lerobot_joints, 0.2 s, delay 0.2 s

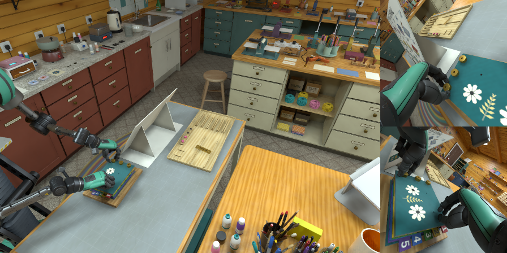R joints 28 14 -50 85 23 -31 5, 517 75 81, 32 28 -91, 66 62 42, 3, tips 15 38 124, 23 56 126, 6 56 126, -10 40 66, -21 39 60. L joints 12 19 -21 105 -13 -93 66, 466 238 79, 0 0 -100, -68 -73 0, 16, tips 14 -30 125, 24 -62 126, 6 -60 125, -10 -40 66, -21 -39 59. Torso joints 352. Base. Camera 988 -568 977, -12 78 -61, 99 16 1
{"right_j1.pos": 27.6, "right_j2.pos": 14.3, "right_j3.pos": -49.5, "right_j4.pos": 85.4, "right_j5.pos": 22.5, "right_j6.pos": -31.0, "right_j7.pos": 5.4, "right_grip.pos": 3, "right_thumb_x.pos": 15.2, "right_thumb_y.pos": 38.5, "right_thumb_z.pos": 123.9, "right_index_x.pos": 23.4, "right_index_y.pos": 55.8, "right_index_z.pos": 125.5, "right_middle_x.pos": 6.2, "right_middle_y.pos": 56.2, "right_middle_z.pos": 125.6, "right_ring_x.pos": -9.9, "right_ring_y.pos": 40.3, "right_ring_z.pos": 66.1, "right_little_x.pos": -21.2, "right_little_y.pos": 39.2, "right_little_z.pos": 59.9, "left_j1.pos": 11.5, "left_j2.pos": 18.8, "left_j3.pos": -20.5, "left_j4.pos": 104.7, "left_j5.pos": -12.8, "left_j6.pos": -92.9, "left_j7.pos": 66.1, "left_grip.pos": 16, "left_thumb_x.pos": 13.6, "left_thumb_y.pos": -30.3, "left_thumb_z.pos": 125.1, "left_index_x.pos": 24.5, "left_index_y.pos": -61.6, "left_index_z.pos": 126.0, "left_middle_x.pos": 6.0, "left_middle_y.pos": -60.5, "left_middle_z.pos": 125.4, "left_ring_x.pos": -9.7, "left_ring_y.pos": -40.4, "left_ring_z.pos": 65.9, "left_little_x.pos": -21.2, "left_little_y.pos": -38.6, "left_little_z.pos": 59.2, "t1.pos": 351.6, "forward.pos": 0.0, "left.pos": 0.0, "turn_left.pos": 0.0}

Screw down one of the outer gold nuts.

{"right_j1.pos": 27.5, "right_j2.pos": 14.2, "right_j3.pos": -49.7, "right_j4.pos": 84.5, "right_j5.pos": 22.5, "right_j6.pos": -30.7, "right_j7.pos": 5.2, "right_grip.pos": 16, "right_thumb_x.pos": 14.0, "right_thumb_y.pos": 25.4, "right_thumb_z.pos": 126.7, "right_index_x.pos": 23.4, "right_index_y.pos": 55.1, "right_index_z.pos": 125.5, "right_middle_x.pos": 6.2, "right_middle_y.pos": 55.5, "right_middle_z.pos": 125.5, "right_ring_x.pos": -10.0, "right_ring_y.pos": 40.6, "right_ring_z.pos": 65.7, "right_little_x.pos": -21.3, "right_little_y.pos": 39.3, "right_little_z.pos": 59.5, "left_j1.pos": 15.9, "left_j2.pos": 12.3, "left_j3.pos": -21.0, "left_j4.pos": 97.8, "left_j5.pos": -20.8, "left_j6.pos": -102.6, "left_j7.pos": 78.1, "left_grip.pos": 0, "left_thumb_x.pos": 15.4, "left_thumb_y.pos": -38.4, "left_thumb_z.pos": 122.9, "left_index_x.pos": 23.3, "left_index_y.pos": -57.3, "left_index_z.pos": 124.4, "left_middle_x.pos": 6.0, "left_middle_y.pos": -56.6, "left_middle_z.pos": 124.1, "left_ring_x.pos": -9.7, "left_ring_y.pos": -40.4, "left_ring_z.pos": 65.0, "left_little_x.pos": -20.9, "left_little_y.pos": -38.6, "left_little_z.pos": 59.2, "t1.pos": 351.0, "forward.pos": 0.0, "left.pos": 0.0, "turn_left.pos": 0.0}
